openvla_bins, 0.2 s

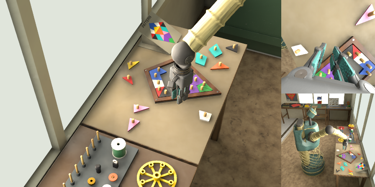R 158 9 1628, 1 67 74, -61 -58 54, 24. Base. Camera 1281, -2 -67 -74

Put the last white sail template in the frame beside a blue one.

156 144 113 129 139 141 54 128 128 128
